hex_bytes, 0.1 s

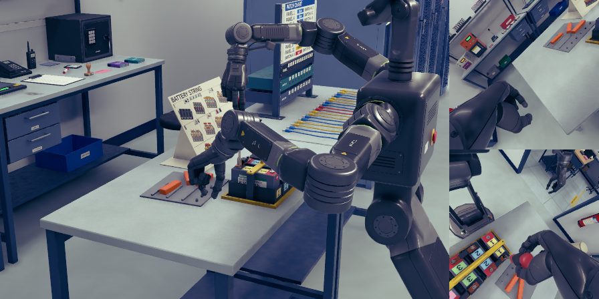R 53 485 1917, 6 95 30, -17 30 -94, 27, tips 15 27 124, 24 68 125, 6 69 125, -10 40 60, -21 40 55. L -37 592 1451, 0 100 0, 81 0 -58, 6, tips 16 -32 124, 16 -62 126, 6 -43 74, -10 -40 66, -22 -39 59. Base. Camera 792, 0 31 95, 100 0 0

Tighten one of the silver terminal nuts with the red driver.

7FA8078038018D8A84DF38008008008008008008008008008018067EC800800800800800800800800800EF7800800800800800800800800800800800800800800800800800800
